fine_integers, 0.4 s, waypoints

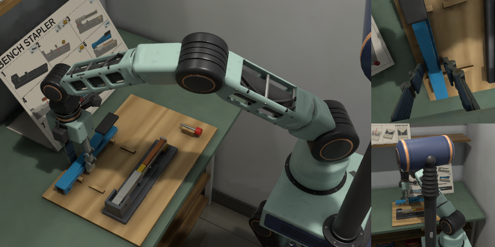R 589 230 901, 0 0 -100, -100 -2 0, 47. Camera -35 766 1909, 33 -58 -74, -87 -49 0
58856,22965,90051,-22465,21937,-29,4656

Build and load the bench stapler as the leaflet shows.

58827,23045,90100,-22422,21898,-61,496
